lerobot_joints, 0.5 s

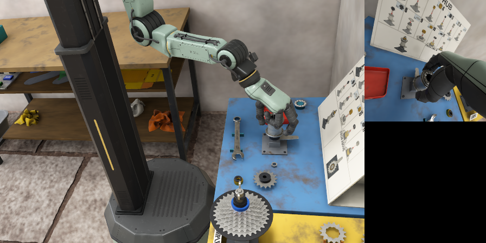R joints 32 4 90 2 -56 -3, 544 -259 905, 1 0 -100, 87 -49 1, 66, tips 19 14 149, 31 99 150, 8 99 150, -14 48 80. Torso joints 839. Base. Camera 491 -1179 1679, -20 76 -62, 98 14 -14
{"j1.pos": 32.0, "j2.pos": 3.7, "j3.pos": 89.8, "j4.pos": 2.1, "j5.pos": -56.2, "j6.pos": -3.3, "grip.pos": 57, "thumb_x.pos": 19.3, "thumb_y.pos": 13.5, "thumb_z.pos": 148.8, "index_x.pos": 30.7, "index_y.pos": 98.5, "index_z.pos": 150.0, "middle_x.pos": 8.2, "middle_y.pos": 98.8, "middle_z.pos": 150.0, "ring_x.pos": -13.6, "ring_y.pos": 48.4, "ring_z.pos": 80.0, "t1.pos": 838.7, "forward.pos": 0.0, "left.pos": 0.0, "turn_left.pos": 0.0}

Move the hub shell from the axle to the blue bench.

{"j1.pos": 32.0, "j2.pos": 3.7, "j3.pos": 89.9, "j4.pos": 2.1, "j5.pos": -56.2, "j6.pos": -3.3, "grip.pos": 44, "thumb_x.pos": 19.4, "thumb_y.pos": 21.3, "thumb_z.pos": 148.9, "index_x.pos": 30.7, "index_y.pos": 89.3, "index_z.pos": 150.0, "middle_x.pos": 8.1, "middle_y.pos": 89.6, "middle_z.pos": 150.1, "ring_x.pos": -14.2, "ring_y.pos": 48.4, "ring_z.pos": 79.9, "t1.pos": 838.8, "forward.pos": -0.1, "left.pos": 0.0, "turn_left.pos": 0.0}
